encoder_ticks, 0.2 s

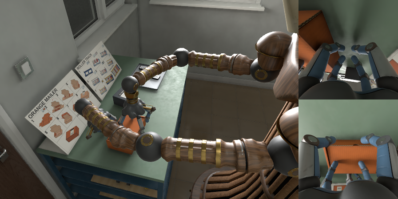R joints 26 80 -84 94 83 -97 26, 684 -31 910, -6 1 -100, 75 66 -4, 113, tips 0 -65 179, 64 0 179, 1 68 179, -68 -1 178. L joints 7 78 -81 38 99 -84 -113, 858 -15 852, -16 -36 -92, 75 56 -35, 34, tips 0 27 179, 28 0 179, 0 -27 179, -28 0 179. Torso joints 259. Base. Camera 410 681 1783, 20 -72 -67, -97 -25 -2
2341,2954,1087,3114,2990,945,2347,113,0,-65,179,64,0,179,1,68,179,-68,-1,178,2132,2941,1126,2477,3173,1092,758,34,0,27,179,28,0,179,0,-27,179,-28,0,179,259,0,0,2048

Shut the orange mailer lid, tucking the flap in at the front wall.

2339,2951,1085,3107,2992,943,2344,112,0,-64,179,64,0,179,1,68,179,-69,-1,179,2130,2941,1126,2474,3173,1091,757,34,0,27,178,28,-1,180,0,-27,179,-28,0,179,258,0,0,2048
